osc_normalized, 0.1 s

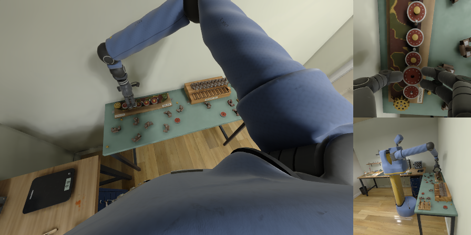R 741 128 880, 1 0 -100, -100 0 -1, 37, tips 0 -31 158, 15 28 160, -15 28 160. Base. Head -16 57. Camera 125 -22 1532, 52 -15 -84, -27 -96 0

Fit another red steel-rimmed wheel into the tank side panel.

[-0.002, 0.002, -0.007, 0.000, 0.000, 0.000, 0.71, 0.000, 0.000, 0.000, 0.000, 0.000, 0.000, 0.000, 0.000, 0.000, 0.000, 0.000, 0.000, 0.000, 0.000]
